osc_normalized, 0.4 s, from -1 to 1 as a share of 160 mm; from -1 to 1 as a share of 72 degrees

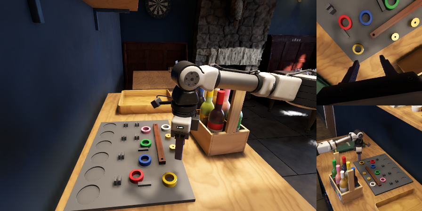R 667 -380 114, -1 -1 -100, -42 -91 1, 60. Base. Camera 809 -4 427, -17 -90 -40, -98 18 2

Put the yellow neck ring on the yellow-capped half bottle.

[0.193, 0.162, -0.265, 0.001, -0.003, -0.064, -0.08, 0.000, 0.000, 0.000]
